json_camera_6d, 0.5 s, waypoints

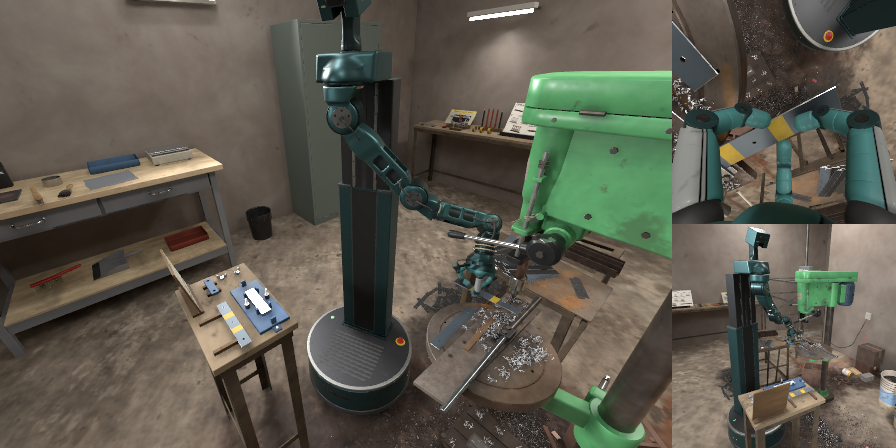R 485 232 1070, 0 85 53, 34 -50 80, 32, tips 0 -26 137, 18 11 134, -23 13 137. Base. Camera 1503, -4 -88 -47
{"arm": {"position": [0.485, 0.232, 1.070], "rotation": [-0.942, -0.176, 0.287, 0.336, -0.503, 0.796], "gripper": 0.032, "thumb": [0.000, -0.026, 0.137], "index": [0.018, 0.011, 0.134], "middle": [-0.023, 0.013, 0.137]}, "base": [0.000, 0.000, 0.000]}

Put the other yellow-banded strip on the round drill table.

{"arm": {"position": [0.484, 0.233, 1.069], "rotation": [-0.942, -0.178, 0.285, 0.336, -0.503, 0.796], "gripper": 0.047, "thumb": [0.000, -0.032, 0.137], "index": [0.026, 0.015, 0.135], "middle": [-0.029, 0.016, 0.137]}, "base": [0.000, 0.000, 0.000]}
